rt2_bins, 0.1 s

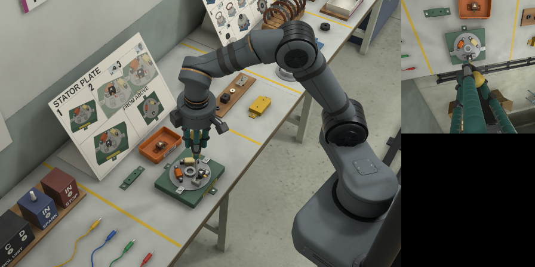R 504 135 203, 6 -5 -100, 68 -73 8, 37. Base. Camera -126 826 1274, 45 -51 -73, -74 -67 1

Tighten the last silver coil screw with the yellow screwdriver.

0 129 127 128 128 128 86 211 128 128 128
